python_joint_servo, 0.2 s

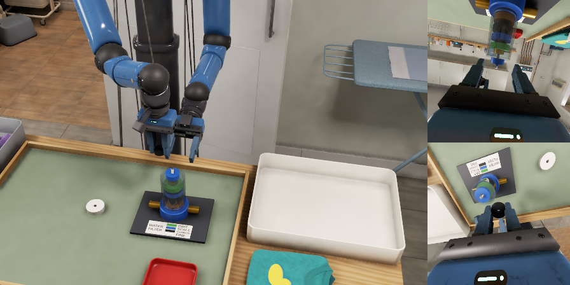R joints -31 37 78 0 -113 -135, 557 71 243, 3 1 -100, -24 -97 -2, 29. L joints -12 -18 112 2 -24 -2, 520 122 186, 92 -20 -34, 22 98 0, 62. Torso joints 832. Base. Camera 1611 207 1134, -77 1 -64, 0 100 1
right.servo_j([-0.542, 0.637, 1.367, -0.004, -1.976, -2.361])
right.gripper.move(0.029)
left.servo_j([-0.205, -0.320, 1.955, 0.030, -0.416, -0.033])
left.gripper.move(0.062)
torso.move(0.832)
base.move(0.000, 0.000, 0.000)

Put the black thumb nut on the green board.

right.servo_j([-0.517, 0.468, 1.658, -0.002, -1.989, -2.069])
right.gripper.move(0.001)
left.servo_j([-0.206, -0.316, 1.952, 0.027, -0.416, -0.029])
